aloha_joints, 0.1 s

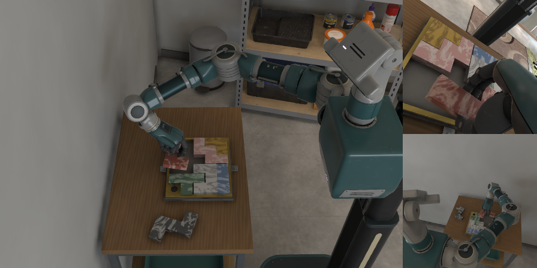R joints 85 35 -101 61 115 -105 -144, 534 -225 81, 1 1 -100, -99 17 0, 33, tips 15 22 124, 24 70 125, 6 70 125, -10 42 56, -22 41 51. Torso joints 730. Base. Camera 438 767 1241, 0 -68 -74, -100 1 -1
[1.480, 0.618, -1.771, 1.073, 2.007, -1.829, -2.519, 0.35, 0.015, 0.022, 0.124, 0.024, 0.070, 0.125, 0.006, 0.070, 0.125, -0.010, 0.042, 0.056, -0.022, 0.041, 0.051, 0.730, 0.000, 0.000, 0.000]

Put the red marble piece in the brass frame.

[1.468, 0.612, -1.792, 1.104, 1.936, -1.837, -2.628, 0.19, 0.017, 0.046, 0.117, 0.022, 0.058, 0.122, 0.005, 0.058, 0.121, -0.010, 0.042, 0.056, -0.021, 0.040, 0.052, 0.730, 0.000, 0.000, 0.000]
